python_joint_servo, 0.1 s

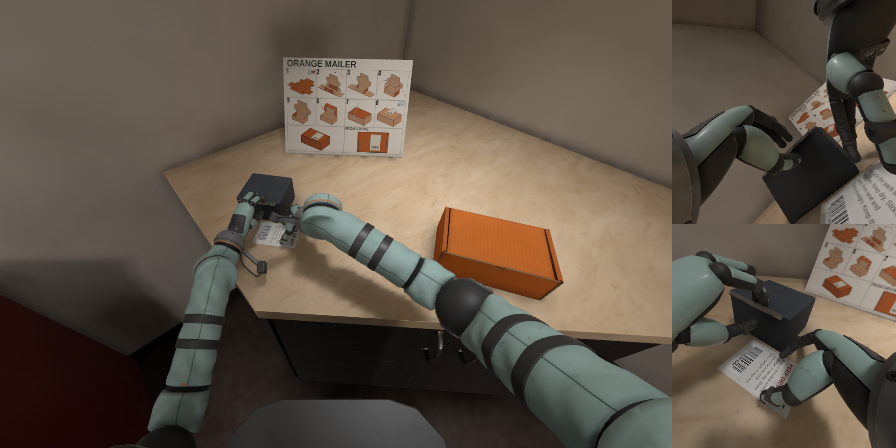R joints 53 5 -46 73 42 -69 92, 536 133 24, -5 54 -84, 100 0 -6, 76, tips 13 8 105, 18 71 105, 3 123 91. L joints 10 2 1 100 51 -15 -39, 572 191 75, 85 -17 -50, -49 9 -87, 20, tips 13 -24 105, 18 -56 105, 4 -56 105. Torso joints 315. Base. Head 0 45. Camera 104 0 533, 67 0 -74, 0 -100 0
right.servo_j([0.929, 0.086, -0.798, 1.273, 0.733, -1.196, 1.609])
right.gripper.move(0.076)
right.move_thumb(0.013, 0.008, 0.105)
right.move_index(0.018, 0.071, 0.105)
right.move_middle(0.003, 0.123, 0.091)
left.servo_j([0.176, 0.043, 0.024, 1.745, 0.896, -0.261, -0.686])
left.gripper.move(0.020)
left.move_thumb(0.013, -0.024, 0.105)
left.move_index(0.018, -0.056, 0.105)
left.move_middle(0.004, -0.056, 0.105)
torso.move(0.315)
base.move(0.000, 0.000, 0.000)
head.move(0.001, 0.780)

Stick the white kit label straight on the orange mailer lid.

right.servo_j([0.934, 0.086, -0.797, 1.255, 0.735, -1.181, 1.597])
right.move_index(0.017, 0.070, 0.105)
right.move_middle(0.003, 0.122, 0.092)
left.servo_j([0.189, 0.164, 0.017, 1.715, 0.970, -0.226, -0.660])
left.gripper.move(0.019)
left.move_thumb(0.013, -0.023, 0.105)
left.move_index(0.018, -0.055, 0.105)
left.move_middle(0.004, -0.054, 0.106)
